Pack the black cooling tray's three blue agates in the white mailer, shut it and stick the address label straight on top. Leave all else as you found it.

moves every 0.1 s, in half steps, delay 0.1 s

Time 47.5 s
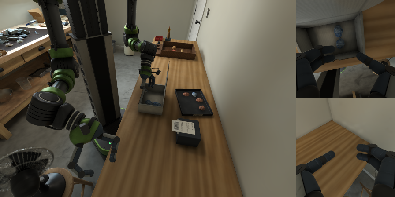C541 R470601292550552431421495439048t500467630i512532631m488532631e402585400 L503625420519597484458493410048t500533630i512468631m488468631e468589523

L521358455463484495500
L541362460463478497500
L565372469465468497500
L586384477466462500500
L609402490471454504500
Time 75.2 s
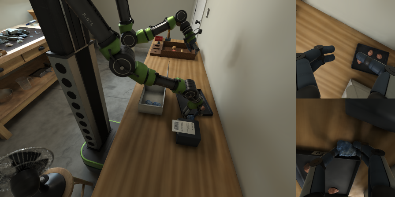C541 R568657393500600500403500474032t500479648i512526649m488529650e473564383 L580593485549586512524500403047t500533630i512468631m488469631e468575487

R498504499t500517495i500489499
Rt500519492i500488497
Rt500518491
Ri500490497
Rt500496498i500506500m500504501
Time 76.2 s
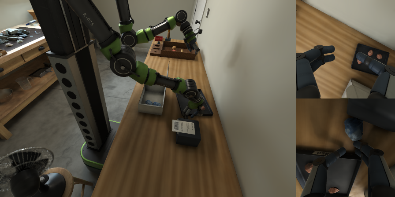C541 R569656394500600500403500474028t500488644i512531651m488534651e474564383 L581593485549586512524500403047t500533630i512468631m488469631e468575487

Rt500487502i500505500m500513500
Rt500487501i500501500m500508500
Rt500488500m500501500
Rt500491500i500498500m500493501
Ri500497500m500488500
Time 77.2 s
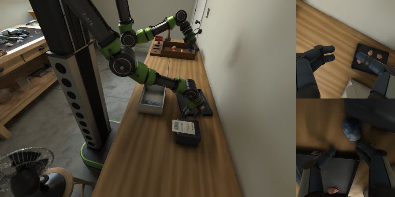C541 R568657393499600500403499474052t500465646i512535650m488534651e474564383 L580593485549586512524500403047t500533630i512468631m488469631e468575487

R501472496499500497500i500502500m500495500
R507464488496500499500t500499499i500502499m500507500
R515466478494500500500t500498499i500502498m500508499
R525474467491500501500t500497499i500503498m500506498
R532480461489500500500t500497500i500502498m500506498
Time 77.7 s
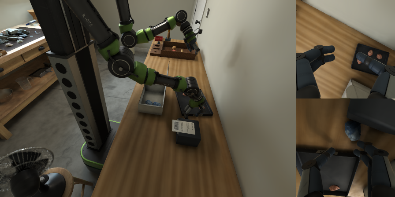C541 R570652391499600498403499474053t500464645i512537649m488530649e473564382 L580593485549586512524500403047t500533630i512468631m488469631e468575487

R522490470491500501500i500500498m500507498
R513494483
hold
R498496499
hold
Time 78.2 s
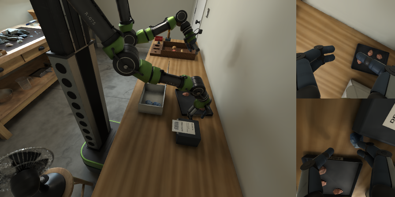C541 R574650386499600493403497475058t500462646i512537647m488537647e477562382 L581593485549586512524500403047t500533630i512468631m488469631e468575487

R497500501
R503510499
R505518498
R503522497
R499520497
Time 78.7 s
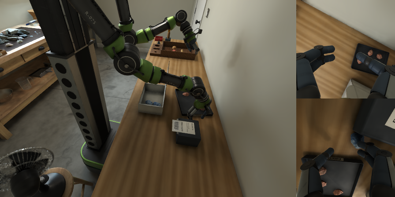C541 R575652386499600493403497474059t500462646i512537647m488537647e480560382 L580593485549586512524500403047t500533630i512468631m488469631e468575487

hold
hold
hold
R496506499i500499501
hold
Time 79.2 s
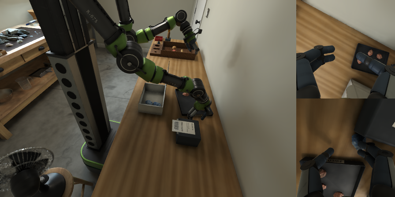C541 R575653386499600493403497475059t500462646i512538646m488537647e481559382 L580593485549586512524500403047t500533630i512468631m488469631e468575487

Ri500499502
R496506500i500498502
R493506508i500497502
R491508518
R490508526
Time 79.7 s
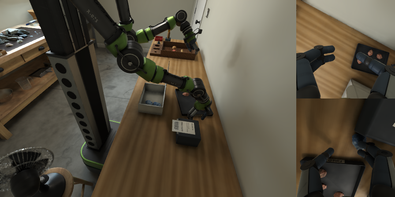C541 R576653386498600492403497475059t500462646i512539647m488537647e482559382 L580593485549586512524500403047t500533630i512468631m488469631e468575487

R489510530i500498501
R488510532
R488510532
R488510532
R489508528
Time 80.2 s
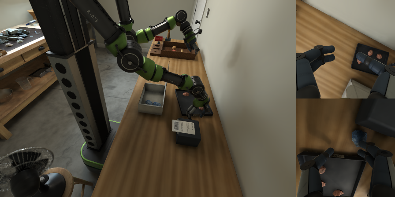C541 R574653392498600492403496474060t500462646i512540648m488537647e481559385 L580593485549586512524500403047t500533630i512468631m488469631e468575487

R493508519
R496500509
Rt500499500
hold
L496498499
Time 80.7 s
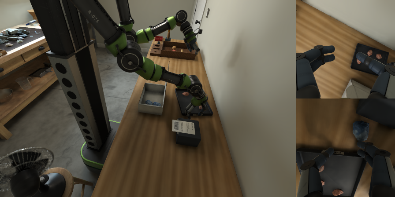C541 R574654396499600493403497475058t500461646i512537648m488537647e480560386 L581593485549586512524500403047t500533630i512468631m488469631e468575487

R496496499t500499500
R489488496496500494500
R478478490491500490500
R469478475489498489500t500501500
R465486461
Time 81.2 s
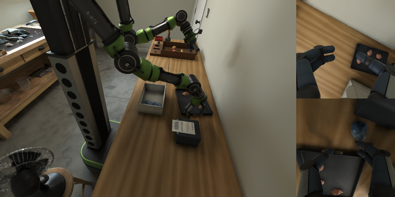C541 R572653395501600491403499475059t500460645i512536648m488537647e475563386 L581593485549586512524500403047t500533630i512468631m488469631e468575487

R468500454497496497500
R476512457
R486524469500496500500
R496528482
R506522496
